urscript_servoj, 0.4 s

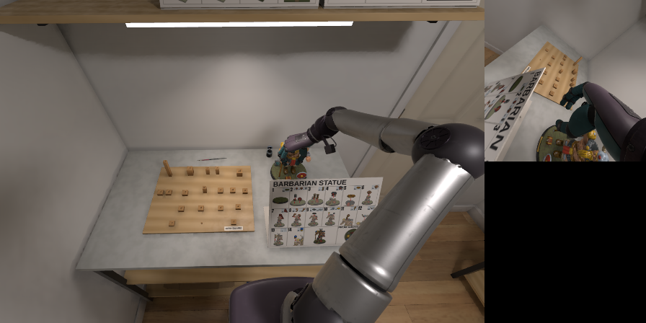R joints 46 53 45 81 2 59 -97, 570 -57 271, 2 -2 -100, 14 99 -1, 30, tips 15 24 124, 24 69 125, 6 69 125, -10 41 66, -21 39 60. Torso joints 856. Base. Camera 21 150 900, 66 -2 -75, -3 -100 0
servoj([0.7962, 0.9243, 0.7788, 1.4083, 0.0414, 1.0313, -1.6998])
rq_move(176)
set_thumb([0.015, 0.024, 0.124])
set_index([0.024, 0.069, 0.125])
set_middle([0.006, 0.069, 0.125])
set_ring([-0.010, 0.041, 0.066])
set_little([-0.021, 0.039, 0.060])
set_torso([0.856])
set_base([0.000, 0.000, 0.0000])

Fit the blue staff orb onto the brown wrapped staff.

servoj([0.8544, 0.8806, 0.7964, 1.5139, 0.0558, 0.9949, -1.7223])
rq_move(175)
set_thumb([0.015, 0.025, 0.124])
set_ring([-0.010, 0.041, 0.065])
set_little([-0.021, 0.039, 0.059])
